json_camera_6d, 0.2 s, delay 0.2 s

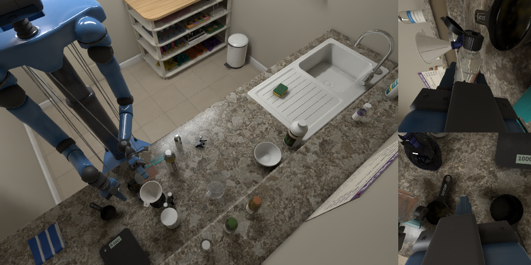R -397 345 1161, 51 66 55, -52 75 -42, 0. L -278 238 1198, 65 71 -26, 15 22 96, 42. Base. Camera 1215, -4 -52 -86
{"right": {"position": [-0.397, 0.345, 1.161], "rotation": [0.685, 0.067, -0.726, -0.518, 0.745, -0.420], "gripper": 0.000}, "left": {"position": [-0.278, 0.238, 1.198], "rotation": [-0.741, 0.671, -0.035, 0.151, 0.217, 0.964], "gripper": 0.042}, "base": [0.000, 0.000, 0.000]}

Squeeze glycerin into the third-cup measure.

{"right": {"position": [-0.397, 0.345, 1.161], "rotation": [0.684, 0.067, -0.726, -0.518, 0.745, -0.420], "gripper": 0.000}, "left": {"position": [-0.290, 0.235, 1.162], "rotation": [-0.600, 0.700, 0.388, 0.454, -0.102, 0.885], "gripper": 0.039}, "base": [0.000, 0.000, 0.000]}
